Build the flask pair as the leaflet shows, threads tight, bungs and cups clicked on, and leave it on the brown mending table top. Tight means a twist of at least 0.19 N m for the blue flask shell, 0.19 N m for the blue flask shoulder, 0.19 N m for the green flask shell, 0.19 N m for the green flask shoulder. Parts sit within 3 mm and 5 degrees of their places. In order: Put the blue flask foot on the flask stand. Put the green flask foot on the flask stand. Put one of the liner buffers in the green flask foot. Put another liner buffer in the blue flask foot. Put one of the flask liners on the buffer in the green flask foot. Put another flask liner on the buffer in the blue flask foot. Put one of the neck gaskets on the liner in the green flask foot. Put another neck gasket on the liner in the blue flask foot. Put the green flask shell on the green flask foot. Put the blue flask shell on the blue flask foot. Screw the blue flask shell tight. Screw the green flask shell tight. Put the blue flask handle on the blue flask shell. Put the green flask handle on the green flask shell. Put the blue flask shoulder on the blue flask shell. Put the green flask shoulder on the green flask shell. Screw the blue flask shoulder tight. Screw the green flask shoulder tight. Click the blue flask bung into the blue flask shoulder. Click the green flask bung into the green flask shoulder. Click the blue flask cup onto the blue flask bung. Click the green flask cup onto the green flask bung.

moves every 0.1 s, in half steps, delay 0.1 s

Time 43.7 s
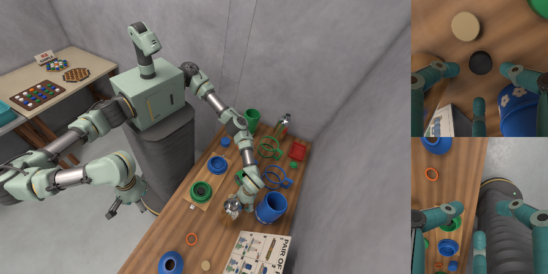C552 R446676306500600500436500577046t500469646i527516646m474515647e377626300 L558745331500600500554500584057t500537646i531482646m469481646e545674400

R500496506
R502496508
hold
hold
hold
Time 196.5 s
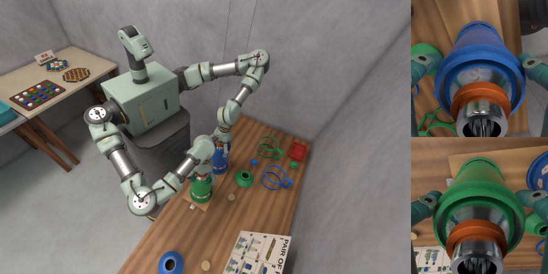C552 R504710349500600500590500543098t500442647i550527646m451527646e455665302 L529709393499600500404499526098t500558647i549472646m450472646e563614442

L496514502
Li457525487m544524488
L498516502m543524488
L496516500502514500500t500472496i458524488
L496514500502546500500
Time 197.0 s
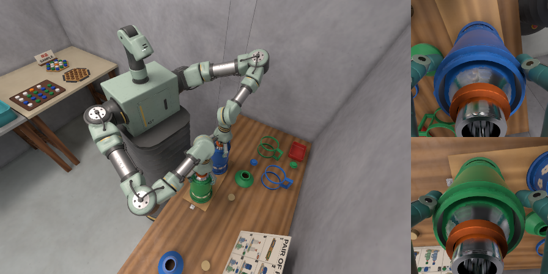C552 R504710349500600500590500543098t500442647i550527646m451527646e455665302 L529710393499600500404499526098t500557647i549472646m450472646e563614442

L496512502500582500500t500472497i459524489m542523489
L496512502500606500500
L496512502500616500500t500473497i461523490m541521490
L496510502502618500500
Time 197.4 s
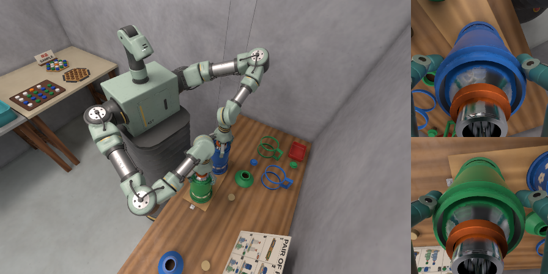C552 R504710349500600500591500543098t500442647i550527646m451527646e455665302 L529710393499600501418499558098t500557647i549472646m449473646e562611440

L498510502500620500500
L498510502500610500500t500474497
Ri461483492m535477492 L498510502500578500500m540521490
L498510502500544500500t500474498i462522491m540520491
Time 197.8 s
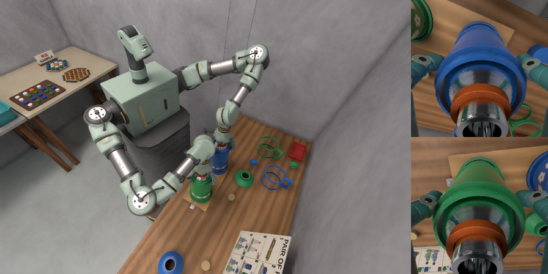C552 R504710349500600500591500542098t500442647i550527646m450527646e455665302 L529710393500600501470499596098t500558646i549472646m449473646e559606437

hold
hold
hold
Rt500524498i463482493m534478493 Lt500475498i465521492m538518492
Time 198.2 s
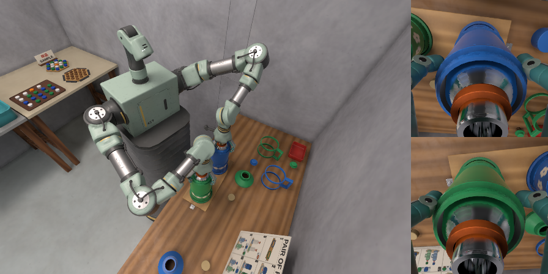C552 R504710349500600500590500543098t500442647i550528646m450527646e455665302 L529710393500600501488499599098t500558647i548472646m449474646e559605436

R496508500t500512500i482492499m517489499 L498504502t500488500i483511499m519509499e504510498
R496502500t500499500i500500501m500500501 L498500502t500501500i500500501m500500501e502506500
Rt500498500i501501500m499501500 L498498502t500502500i501499500m499499500e502506500
Rt500497500i502501500m498501500 L498500502t500503500i502499500m498499500e502504500
Rt500497500i502502500m497501500 Lt500503500i502499500m498498500e502504498
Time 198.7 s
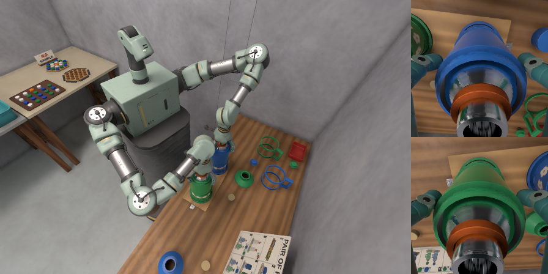C552 R504710349500600500591500542103t500440647i552529646m448528646e455665302 L529710393500600501489499599103t500561646i550470646m447473646e559605436

R496494500t500493500i506504500m493504500 L496494502t500507500i507496500m494495500
R496468500t500493500i507505500m493505500 L496466502t500507500i510495500m494494500
R496434500i505504500 L498434500i507496500m496495500e485464527
R494398500i502502500 L498402500t500501500i503499500e486460549
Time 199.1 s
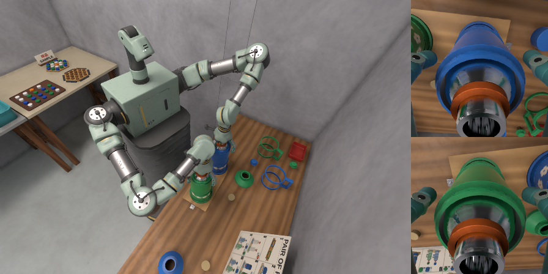C552 R504708349500600500591500542118t500433647i558533646m442532647e455664302 L529708393500600501489499599118t500568647i558466647m441468646e559605437

R490378494500502500500m500501500 L498388502500498500500m500499500e483460559
R472392467500506500500 L500396508500484500500e483464559
R449420434500512500500 L505412516500470500500i499500500e483468557
R427458402500514500500 L511430525500456500500e485476559
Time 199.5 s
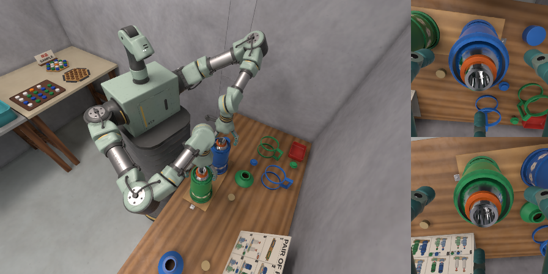C552 R502691347500600500592500540120t500432647i559534646m441534647e456652300 L529691393500600501485499599120t500568647i560466647m441466647e556597446

R415482388500516500500 L517438531500452498500e487482563
R411498384500516500500 L520448539500450498500
R411502384500516500500 L524452545500450498500
R413502384500516500500 L524456547500450500500
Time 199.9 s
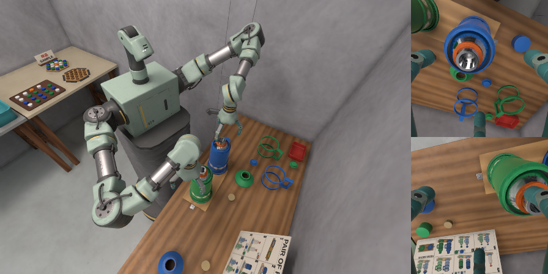C552 R489687329500600500595500532120t500432647i559534646m441534647e438649290 L532681398500600501460500591120t500568647i559466647m441466647e553594458

R413502384500516500500 L524462545500454500500
R413502384500518500500 L516472533500468500500
R411504384500518502500
R413504384500518502500
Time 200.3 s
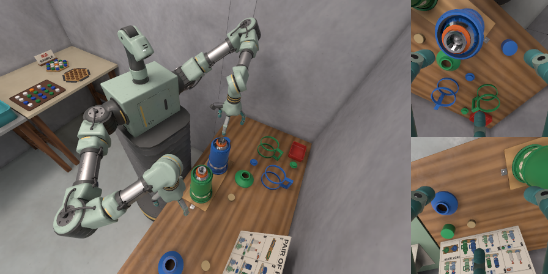C552 R476688310501600501597499523120t500432647i559534646m441534647e416649283 L536676405500600500439500579120t500568647i559466647m441466647e551593469

R417504388500516500500
R428502405498514500500
R441500425498510500500
R464498456
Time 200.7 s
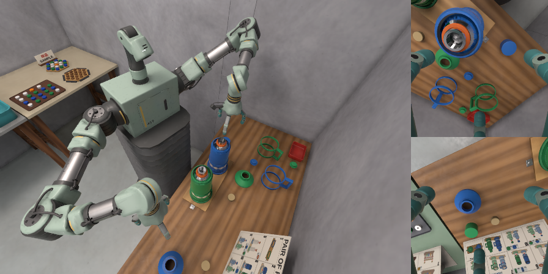C552 R463689292500600501599500514120t500432647i559534646m441534647e396648282 L536675405500600500438500579120t500568647i559466647m441466647e551593470

hold
R494498496
hold
hold
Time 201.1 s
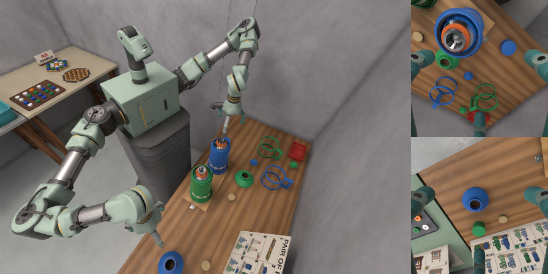C552 R460689287500600500599500512120t500432647i559534646m441534647e391647283 L536675405500600500438500579120t500568647i559466647m441466647e551593470

hold
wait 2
R502496504 L500498504
hold
R502498504
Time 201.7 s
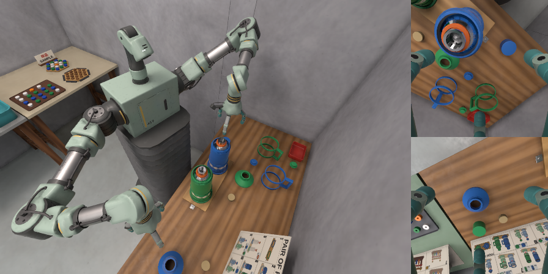C552 R460689287500600500599500512120t500432647i559534646m441534647e391647283 L536675405500600500438500579120t500568647i559466647m441466647e551593470

hold
hold
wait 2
B500500507
B499500518
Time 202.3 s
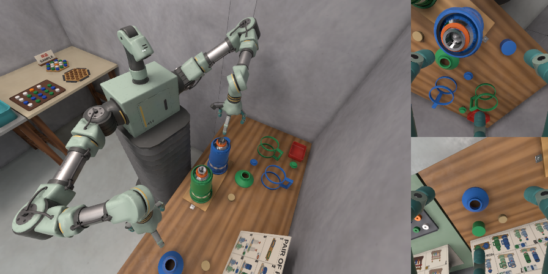C552 R460689287500600500599500512120t500432647i559534646m441534647e391647283 L536675405500600500438500579120t500568647i559466647m441466647e551593470

B498500533
B497500545
B496500557
B495500566
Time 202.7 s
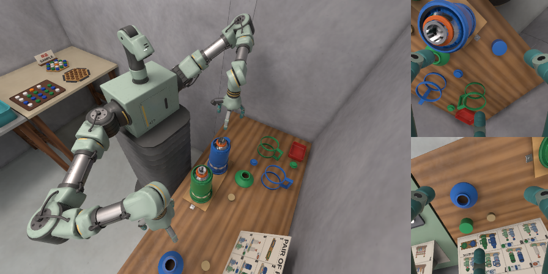C552 R472689291500600500598500522120t500432647i559534646m441534647e402647280 L537675416500600501431500572120t500568647i559466647m441466647e546593480

B495500574
B495500579
B495500582
B495501582
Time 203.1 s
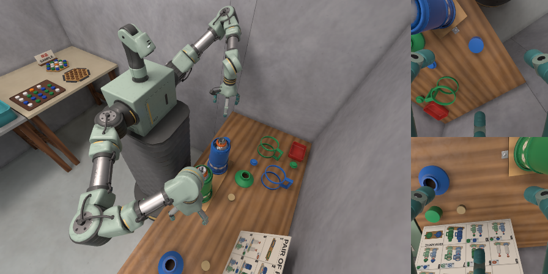C552 R496689304500600500591500542120t500432647i559534646m441534647e429647278 L533675440500600500417500556120t500568647i559466647m441466647e530593503

B495501579
B495500574
B495500566
B496500557
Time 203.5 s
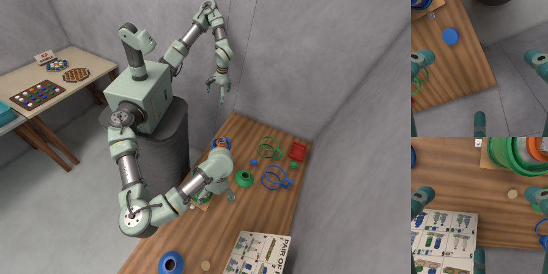C552 R519689322500600500580500561120t500432647i559534646m441534647e459647283 L525675463500600500407500537120t500568647i559466647m441466647e507593524

B497500545
B498500533
B499500519
B500500509
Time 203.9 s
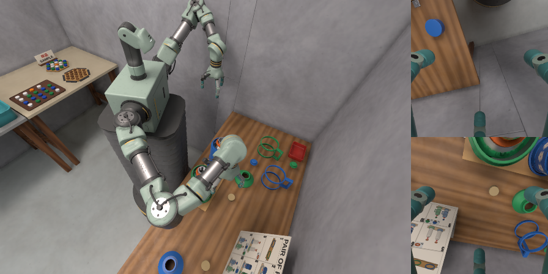C552 R528689334500600500572500570120t500432647i559534646m441534647e476647288 L519675474500600500403500526120t500568647i559466647m441466647e492593534

B500500511
B501500522
R496496502 B501499537
B502498549
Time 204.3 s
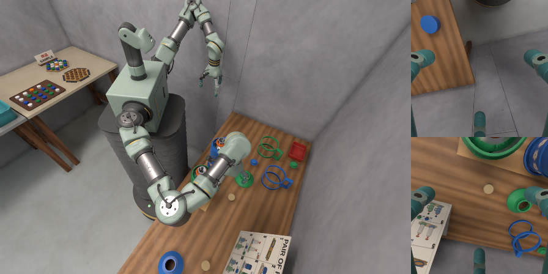C552 R533689338500600500568500573120t500432647i559534646m441534647e482647291 L516675478500600501402500521120t500568647i559466647m441466647e487593537

B502498561
B502498569
B502498576
B502498580
